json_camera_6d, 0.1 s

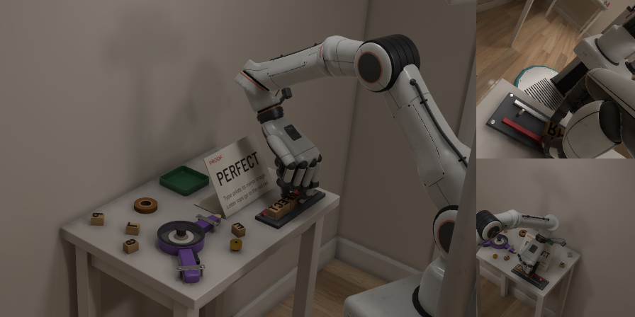R 134 86 1924, -9 89 44, 76 35 -54, 11, tips 21 45 176, 22 89 178, 10 64 89, -15 60 80, -31 60 72. Camera 993, 6 -89 -46
{"arm": {"position": [0.134, 0.086, 1.924], "rotation": [0.639, -0.289, 0.713, 0.763, 0.350, -0.543], "gripper": 0.011, "thumb": [0.021, 0.045, 0.176], "index": [0.022, 0.089, 0.178], "middle": [0.010, 0.064, 0.089], "ring": [-0.015, 0.060, 0.080], "little": [-0.031, 0.060, 0.072]}}

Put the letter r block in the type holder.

{"arm": {"position": [0.133, 0.086, 1.924], "rotation": [0.639, -0.289, 0.713, 0.763, 0.351, -0.542], "gripper": 0.000, "thumb": [0.022, 0.053, 0.174], "index": [0.023, 0.081, 0.176], "middle": [0.010, 0.064, 0.089], "ring": [-0.015, 0.061, 0.079], "little": [-0.030, 0.059, 0.073]}}
